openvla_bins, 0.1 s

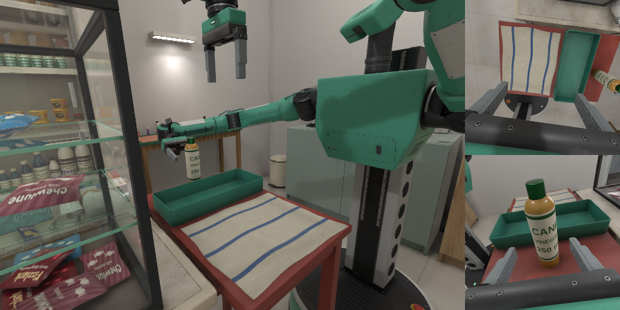R -187 3 892, 60 50 -62, -78 18 -60, 86. L -18 -184 510, 4 96 26, -58 -19 79, 110. Camera 347, -3 -96 -26

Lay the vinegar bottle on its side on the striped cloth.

136 135 119 128 129 128 199 128 128 128 128 128 128 255
